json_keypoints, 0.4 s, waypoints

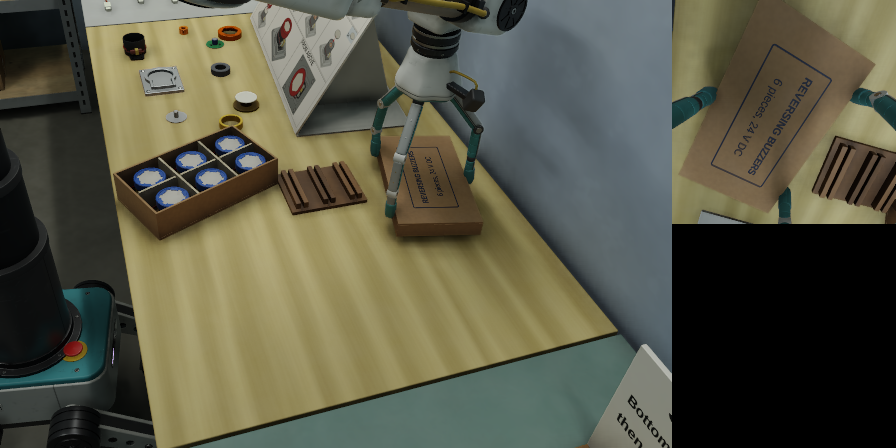R 643 -144 30, 0 0 -100, -100 6 0, 150, tips 0 -83 199, 70 42 200, -69 41 200. Base. Camera 370 -902 624, 16 74 -66, 98 -16 6
{"arm": {"points": [642.9, -143.6, 150.2, 727.6, -148.9, 29.9, 557.6, -138.3, 30.4], "thumb": [0.0, -82.7, 199.3], "index": [69.9, 41.7, 200.0], "middle": [-69.3, 41.2, 200.1]}, "base": [0.0, 0.0, 0.000]}

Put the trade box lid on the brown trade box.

{"arm": {"points": [597.0, -137.5, 203.8, 672.3, -152.2, 83.1, 519.8, -120.8, 84.5], "thumb": [0.0, -70.3, 201.3], "index": [58.1, 32.0, 202.2], "middle": [-57.4, 31.3, 202.2]}, "base": [0.2, 0.6, 0.000]}
